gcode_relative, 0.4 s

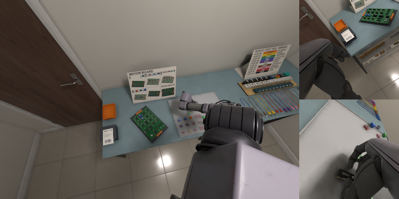R 42 -627 13, 0 0 -100, -91 -42 -1, 10, tips 16 28 108, 22 63 109, 5 43 74, -11 40 66, -27 38 59. L 346 280 369, -23 8 -97, -55 81 20, 96, tips 15 12 123, 26 -105 124, 5 -106 125, -16 -106 122, -40 -102 103. Base. Head -64 60. Camera 189 -60 935, 22 -45 -87, -90 -44 0

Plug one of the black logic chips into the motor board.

T1 G91 G1 X-0.1 Y0.5 Z-0.9 A0.0 B0.0 C0.0 S10.6
T1 M100 (thumb) -0.4 -3.7 2.7
T1 M100 (index) 0.1 5.9 3.0
T1 M100 (middle) 0.0 -0.1 3.1
T1 M100 (ring) 0.0 -0.1 3.1
T1 M100 (little) 0.0 0.0 3.1
